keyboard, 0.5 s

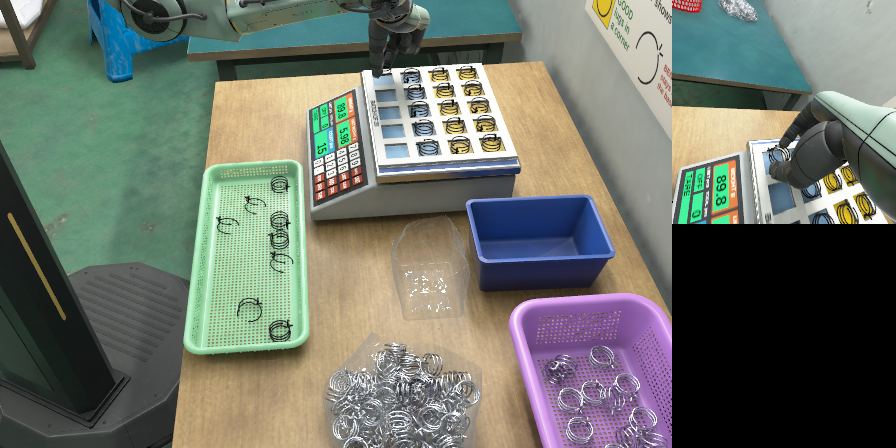R 63 664 1065, -16 98 10, 52 0 85, 13, tips 20 33 149, 20 78 150, 9 53 78, -13 51 69. Base. Camera 822, -3 71 70, 100 4 0

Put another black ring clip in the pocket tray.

> f14 q1 z2 thumb -1 -8 2 index -1 9 2
